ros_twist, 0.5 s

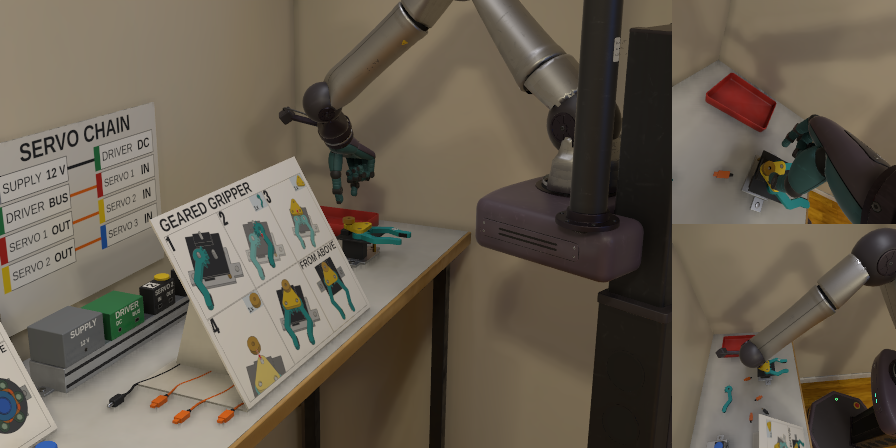R 596 30 132, 0 -1 -100, 32 -95 0, 28, tips 15 17 125, 15 77 126, 7 44 74, -10 40 66, -21 39 59. Base. Camera -795 1275 650, 72 -63 -30, -66 -75 -1

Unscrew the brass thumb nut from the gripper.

twist: {linear: {x: -0.005, y: 0.002, z: -0.015}, angular: {x: 0.00, y: 0.00, z: -0.92}}
gripper: {position: 0.028}
thumb: {thumb_x: 0.000, thumb_y: 0.000, thumb_z: 0.000}
index: {index_x: 0.000, index_y: 0.000, index_z: 0.000}
middle: {middle_x: 0.000, middle_y: 0.000, middle_z: 0.000}
ring: {ring_x: 0.000, ring_y: 0.000, ring_z: 0.000}
little: {little_x: 0.000, little_y: 0.000, little_z: 0.000}
cmd_vel: {linear: {x: 0.000, y: 0.000}, angular: {z: 0.000}}
